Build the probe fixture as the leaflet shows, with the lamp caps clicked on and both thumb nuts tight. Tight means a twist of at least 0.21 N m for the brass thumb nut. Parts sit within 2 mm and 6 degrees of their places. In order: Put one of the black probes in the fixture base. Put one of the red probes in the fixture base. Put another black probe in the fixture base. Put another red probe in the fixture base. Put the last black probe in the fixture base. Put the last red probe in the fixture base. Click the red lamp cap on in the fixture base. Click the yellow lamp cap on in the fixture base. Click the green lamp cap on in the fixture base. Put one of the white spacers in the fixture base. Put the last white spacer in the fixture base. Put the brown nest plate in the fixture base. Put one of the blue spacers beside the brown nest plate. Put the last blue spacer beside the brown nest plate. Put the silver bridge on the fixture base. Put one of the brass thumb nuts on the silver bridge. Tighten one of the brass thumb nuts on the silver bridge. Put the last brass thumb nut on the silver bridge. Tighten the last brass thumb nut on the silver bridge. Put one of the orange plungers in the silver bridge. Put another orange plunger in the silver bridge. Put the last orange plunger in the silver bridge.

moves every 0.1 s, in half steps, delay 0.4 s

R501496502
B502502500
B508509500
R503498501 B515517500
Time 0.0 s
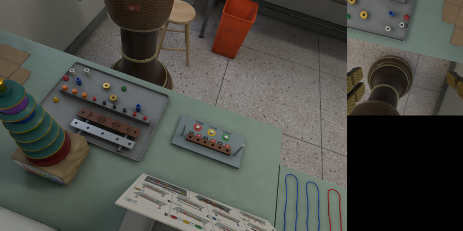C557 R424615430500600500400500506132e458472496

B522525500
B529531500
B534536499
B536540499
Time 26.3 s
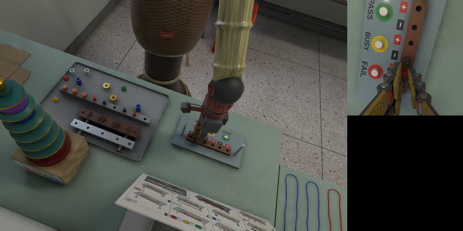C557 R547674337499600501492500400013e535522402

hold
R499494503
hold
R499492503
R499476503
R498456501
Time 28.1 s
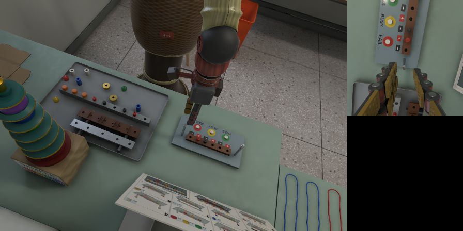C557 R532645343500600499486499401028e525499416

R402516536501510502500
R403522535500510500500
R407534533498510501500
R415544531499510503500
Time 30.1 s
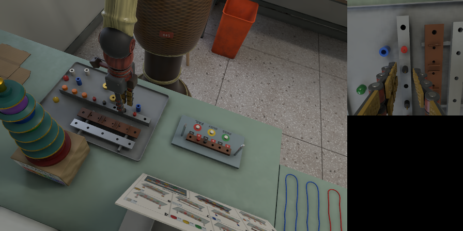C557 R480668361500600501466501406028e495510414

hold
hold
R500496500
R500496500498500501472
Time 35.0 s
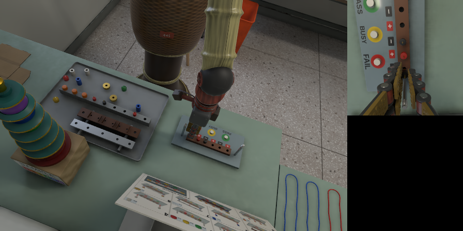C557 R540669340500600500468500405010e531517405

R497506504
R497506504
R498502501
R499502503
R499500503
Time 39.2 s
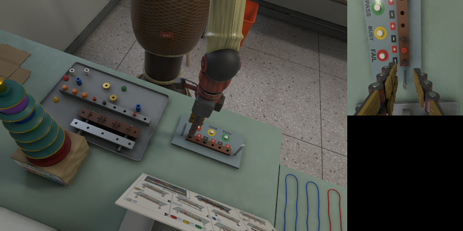C557 R539655340500600499468499405028e530509410

R395506537
R396516539
R400524537
R402536536
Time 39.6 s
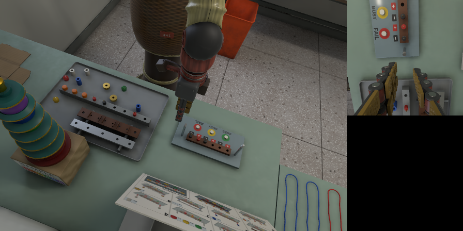C557 R524646346500600500467500405028e523500416

R412546531499502503500
R432556525
R456558519
R480548509
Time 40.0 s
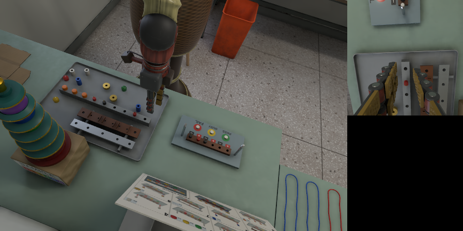C557 R502651354501600500467501406028e510499419

R495532503
hold
hold
hold
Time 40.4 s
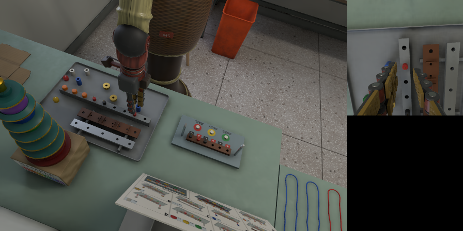C557 R489663358501600500466501406028e501505416

hold
hold
hold
R501498502
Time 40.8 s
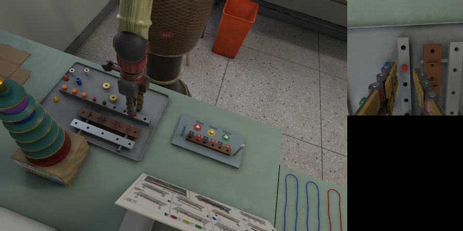C557 R489666358500600500466500406028e501508414

hold
R501498502
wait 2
R501504502
R504512503
R504520503
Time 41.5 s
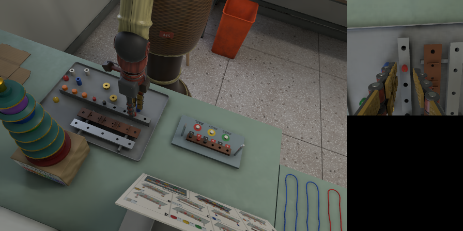C557 R489666358500600500466500406028e501508414

R501522502
R499518503
R498510501
hold
hold
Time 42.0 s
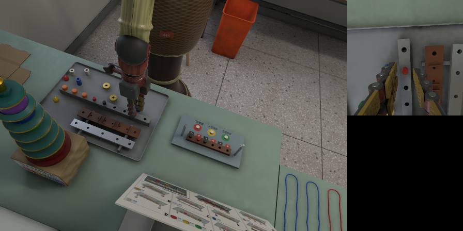C557 R490669358500600500466500406028e501511412

hold
R501498502
R501498502500500500472
hold
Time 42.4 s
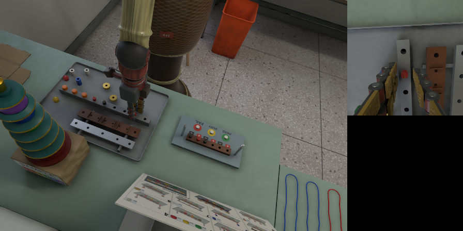C557 R490673358500600500466500406028e500513411

hold
hold
hold
hold
hold
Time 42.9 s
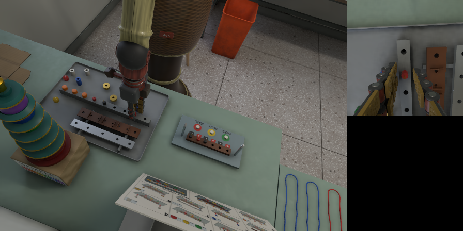C557 R490673358500600500466500406028e501513411

hold
hold
hold
R499476503
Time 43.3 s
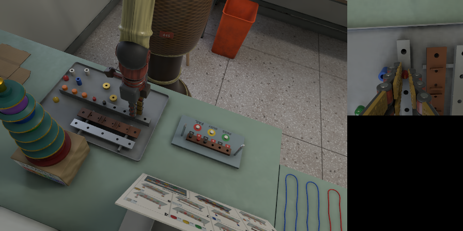C557 R490673358500600500466500406011e501513411

R501450502
R511424499
R522412495
R546412485
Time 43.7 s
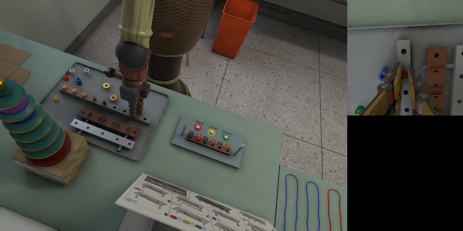C557 R490672358500600500466500406010e501513411

R569422477
R587438472
R599454468502498499500
R602468466
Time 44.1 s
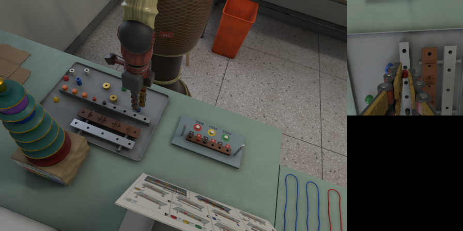C557 R495654356500600499466499406009e505500419

R604478465
R605484467
R605488467
R605496467499498498500
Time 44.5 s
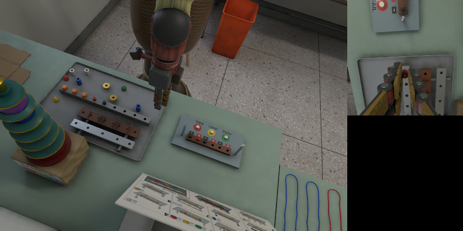C557 R516644349499600501467500406009e517496419

R604502465
R600516467
R592532472
R566552479
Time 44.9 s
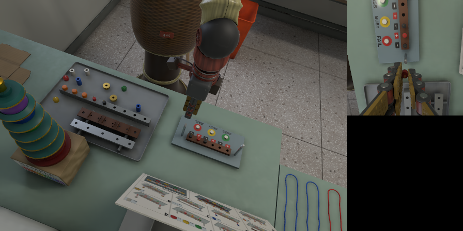C557 R539642341499600501467500406009e529500416

R541568487
R517582498
R501584502
R495570503
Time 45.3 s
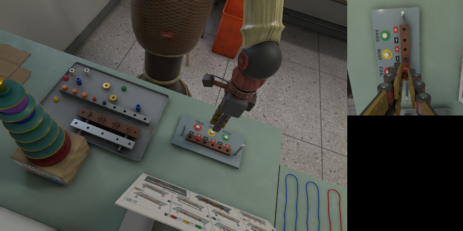C557 R557647334499600501467501405009e538506412

R495546503
R496520502
hold
R497496504
